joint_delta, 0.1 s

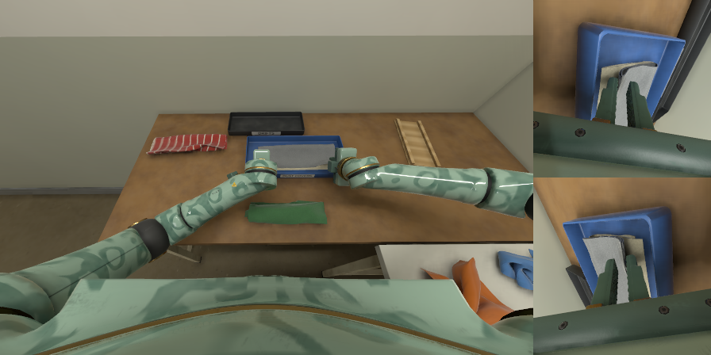R joints 67 52 -96 113 32 -72 17, 522 -236 38, 70 -1 -71, -71 -2 -70, 13. L joints 36 9 -60 99 22 -101 2, 514 15 38, 70 0 -72, 72 0 70, 14. Torso joints 325. Base. Head 0 58. Camera 140 0 547, 53 0 -85, 0 -100 0

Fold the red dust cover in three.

R514525502526535496482506 L489509520536527465493505 B500500500 E500500
